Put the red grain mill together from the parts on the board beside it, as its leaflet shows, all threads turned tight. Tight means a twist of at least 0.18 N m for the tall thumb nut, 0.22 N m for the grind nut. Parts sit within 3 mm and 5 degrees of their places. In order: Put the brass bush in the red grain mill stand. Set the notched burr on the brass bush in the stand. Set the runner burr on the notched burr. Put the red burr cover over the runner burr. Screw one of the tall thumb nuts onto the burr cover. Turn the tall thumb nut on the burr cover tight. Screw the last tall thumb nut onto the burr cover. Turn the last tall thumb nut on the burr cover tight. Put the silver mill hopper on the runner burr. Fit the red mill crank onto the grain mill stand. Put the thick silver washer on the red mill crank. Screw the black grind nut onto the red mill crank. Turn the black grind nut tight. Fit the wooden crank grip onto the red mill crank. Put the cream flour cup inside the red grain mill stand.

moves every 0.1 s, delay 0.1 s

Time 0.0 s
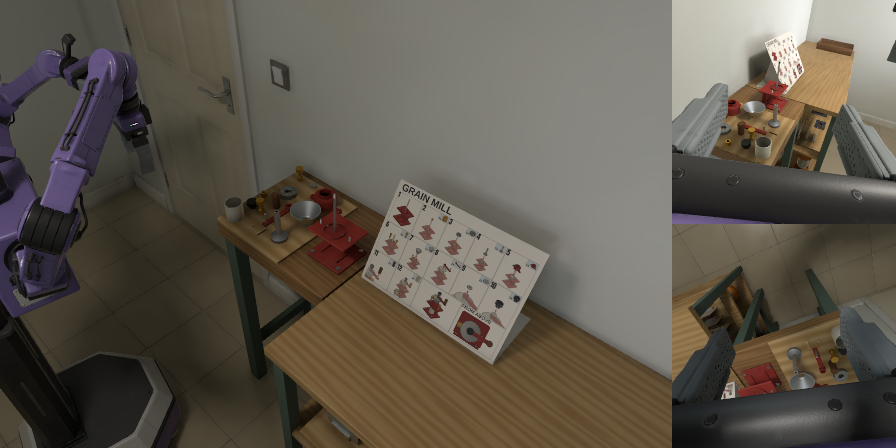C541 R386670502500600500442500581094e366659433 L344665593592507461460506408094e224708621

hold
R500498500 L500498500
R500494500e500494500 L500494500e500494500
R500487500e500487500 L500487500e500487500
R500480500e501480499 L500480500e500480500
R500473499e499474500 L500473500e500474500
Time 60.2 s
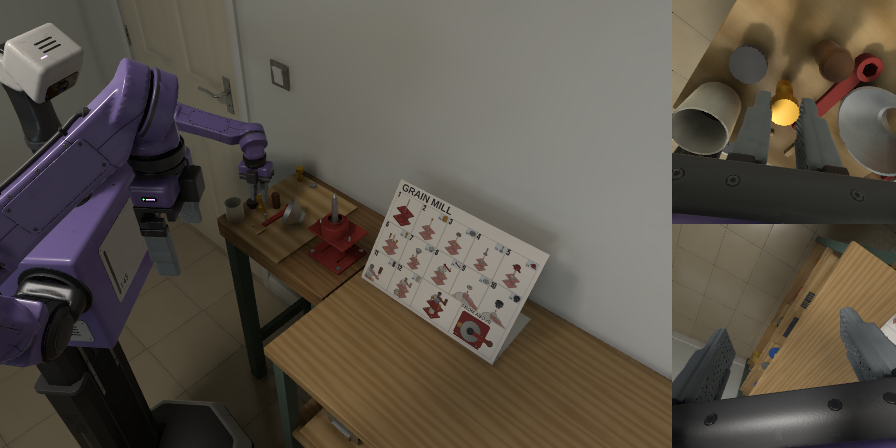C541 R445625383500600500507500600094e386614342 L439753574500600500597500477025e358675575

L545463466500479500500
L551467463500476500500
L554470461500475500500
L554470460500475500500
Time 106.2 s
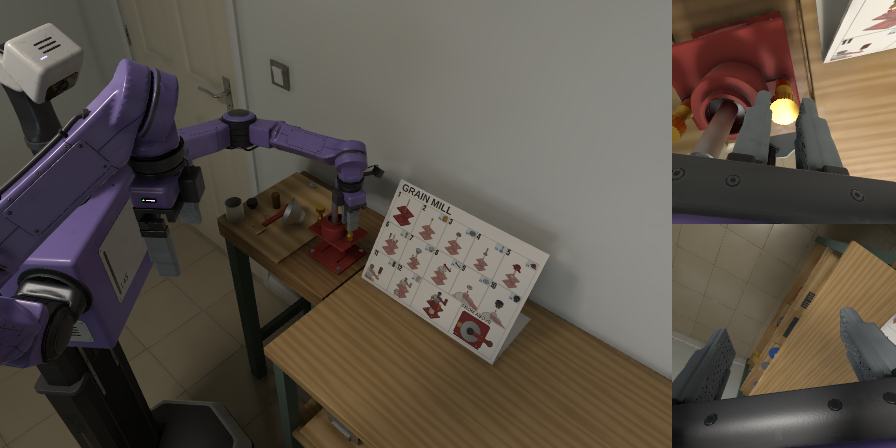C541 R446625382500600500507500600094e387614342 L508734518500600500530500405025e434682558

L499500500501574500500
L499500500501574500500
L499500500500574500500
L499500500500574500500
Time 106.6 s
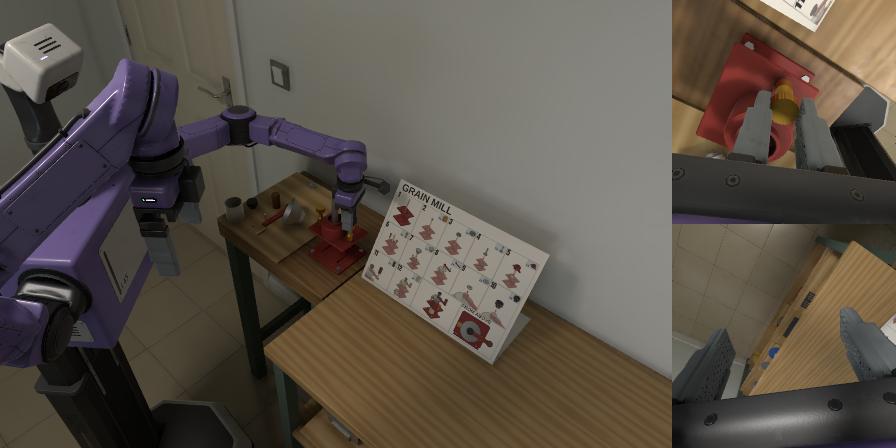C541 R446625382500600500507500600094e387614342 L508734518500600500452500412024e434680558

L499500500501574500500
L499500500501574500500
L499500501501574500500e502494499
L500500501500574500500
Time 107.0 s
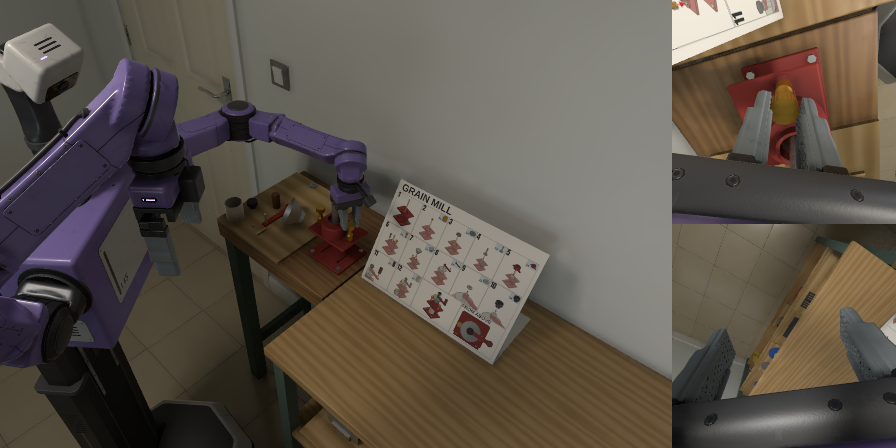C541 R446625382500600500507500600094e387614342 L508734518500600500403500475025e434676559

L500500501500574500500
L500500501500574500500
L500500501500574500500
L500500501501566500500
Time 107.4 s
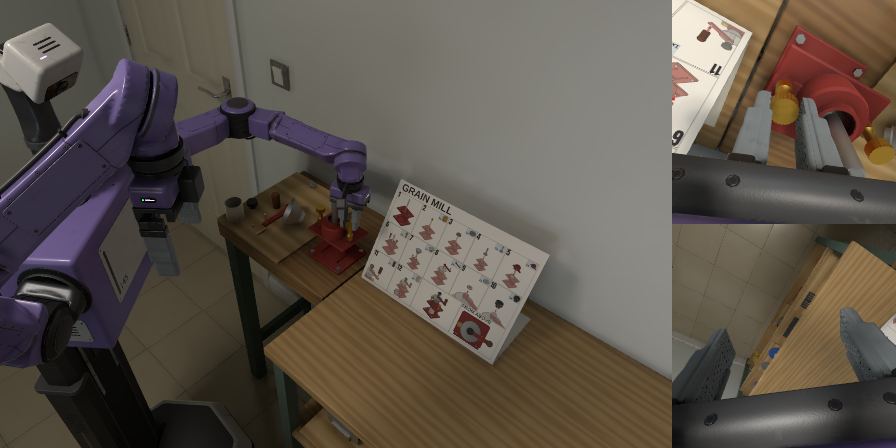C541 R445625382500600500507500600094e387614342 L508734518500600500421500561025e434673559

L500500501501549500500e500497501
L500500501501533500500
L500500500500522500500
L500500500500517500500
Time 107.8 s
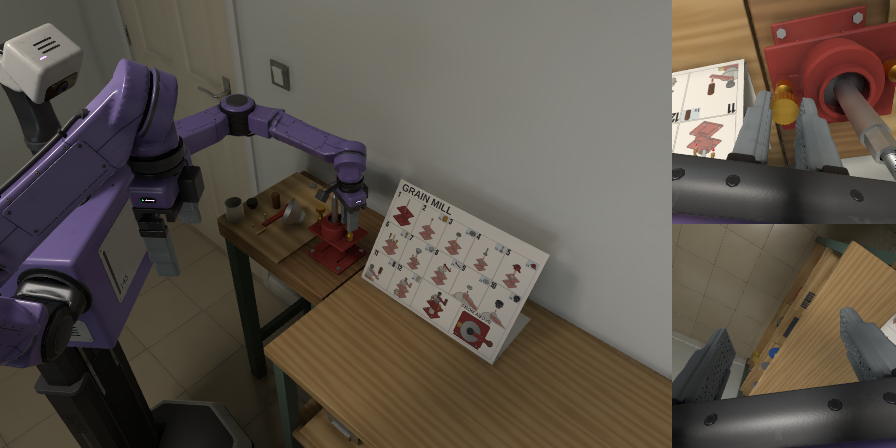C541 R445625382500600500507500600094e387614342 L508734518500600500461500592025e434672559

L500500500500516500500
L500500500500515500500
L500500500500515500500
L500501498500516500500e503491497
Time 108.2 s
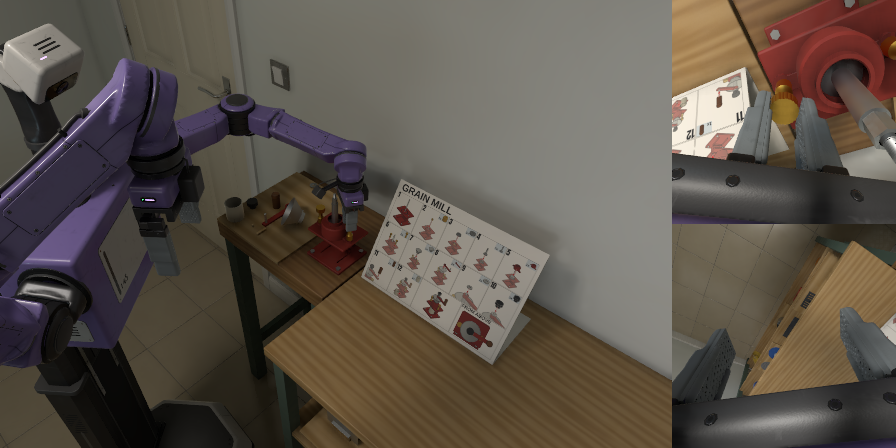C541 R445625382500600500507500600094e387614342 L508734518500600500478500598025e434672559

L500501498500516500500e504471494
L500500500e504466493
Le502474495
L500500501501502501500
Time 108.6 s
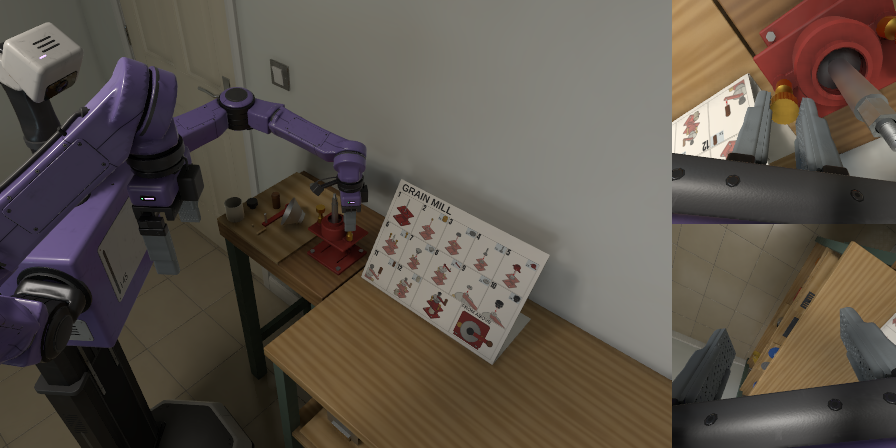C541 R445624383500600500507500600094e387614342 L508734518501600500495500600025e435666558

hold
hold
hold
L500500500500500500510
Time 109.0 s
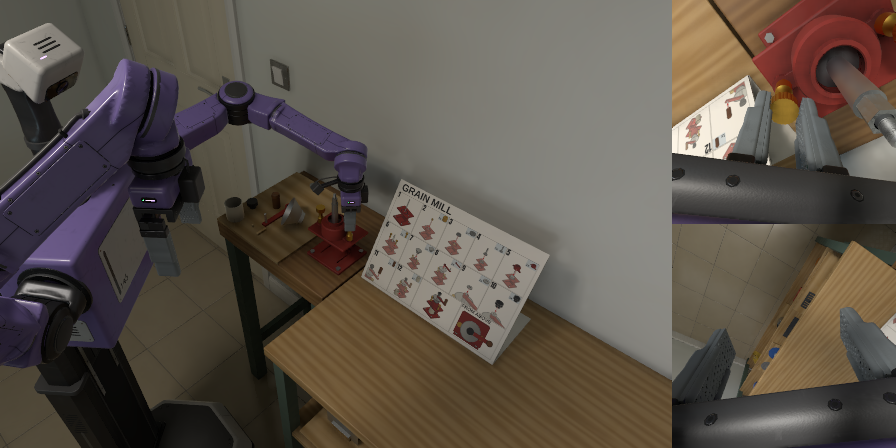C541 R445625382500600500507500600094e387614342 L508734518500600500497500600025e435663557

L500500500500500500508
hold
hold
L500500500500492500500
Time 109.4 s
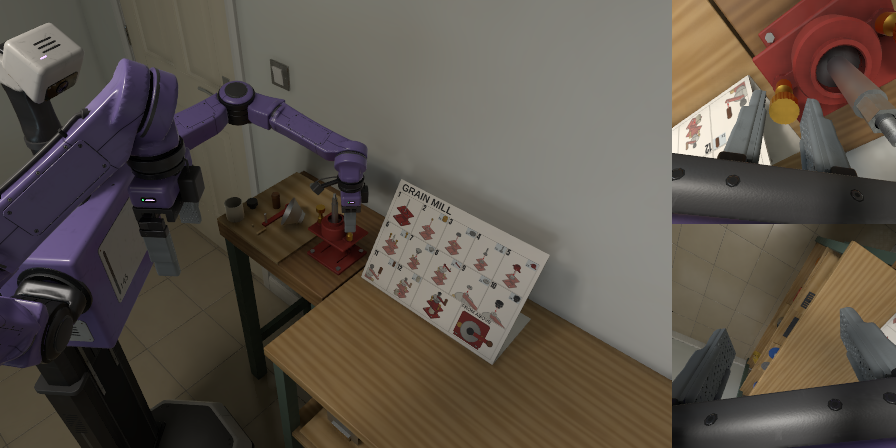C541 R445625382500600500507500600094e387614342 L508734518500600500497500600033e435663557

L500500500500471499500
L500500500500450499500
L500500500500435500500
L500500500500429500500
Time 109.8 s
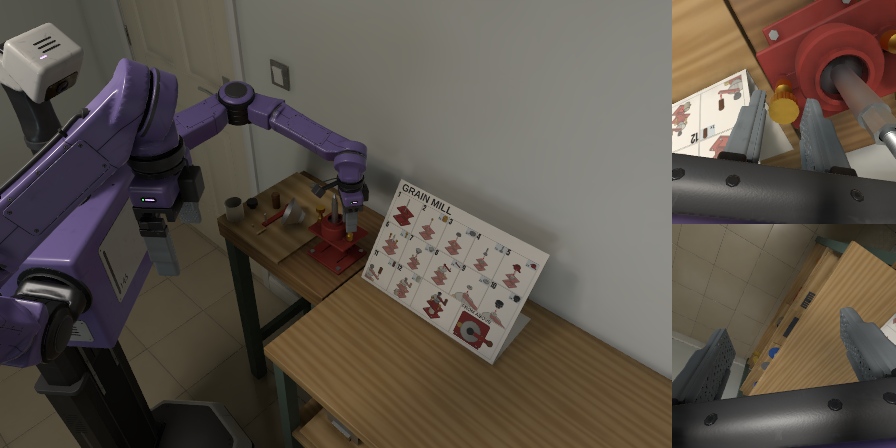C541 R445625382500600500507500600094e387614342 L508734518500600500473500596033e435663557

L500500500500427500500
L500500500500426500500
L500500500500426500500
L500500500500426500500
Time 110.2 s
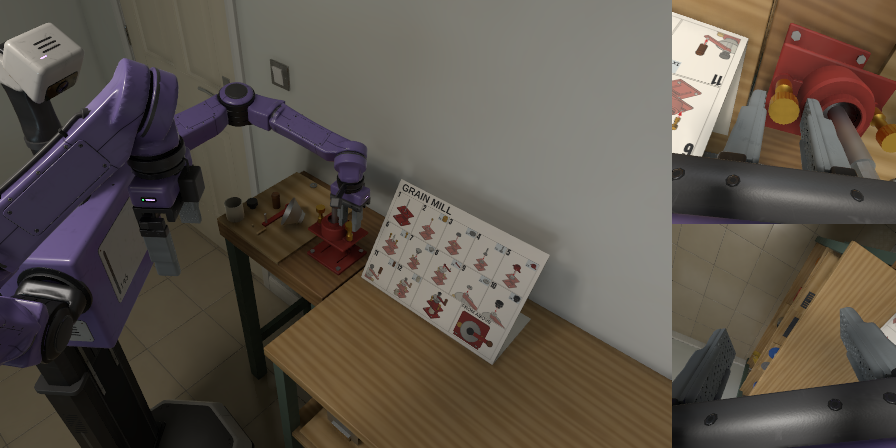C541 R445625382500600500507500600094e387614342 L508734518500600500413500550033e435664557

L500500500500426500500e499508502
L500500500500426500500
L500500500500426499500
L500500500500426499500
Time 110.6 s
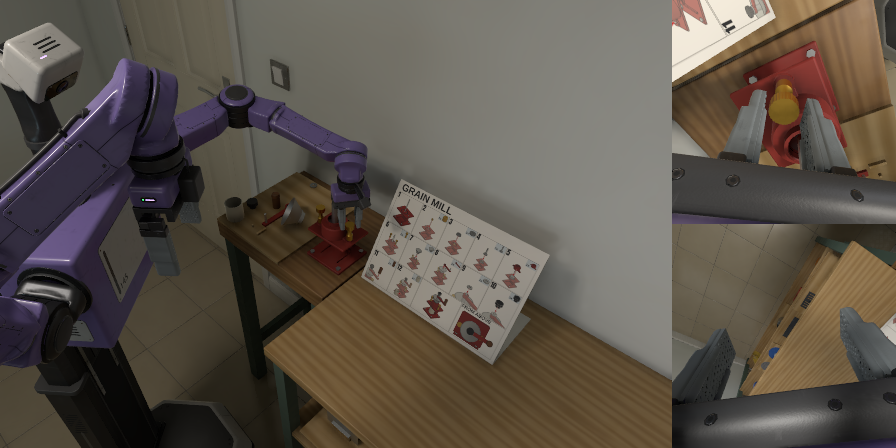C541 R445625382500600500507500600094e387614342 L508734518500600500404500471033e435666557

L500500500500426500500
L499500500500426500500
L500499500500426500500
L500500500500426500500
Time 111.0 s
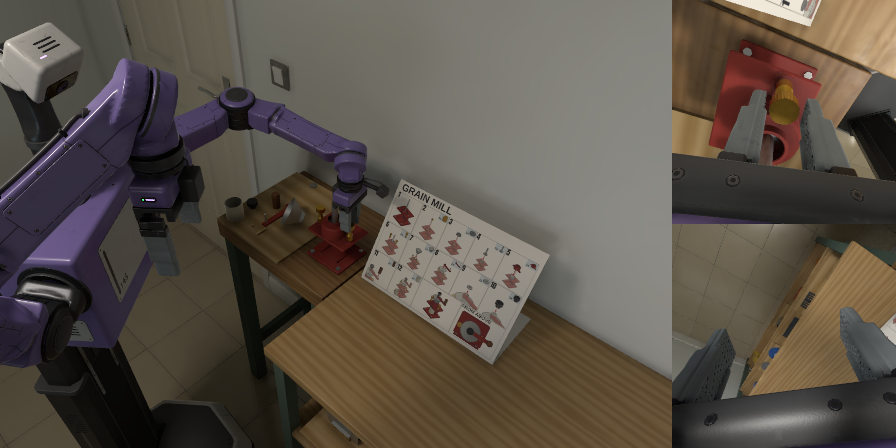C541 R445625382500600500507500600094e387614342 L508734518500600500455500411033e435667558

L500500500500426500500e500509501
L499500500500426500500
L500500500500426500500
L500500500500426500500
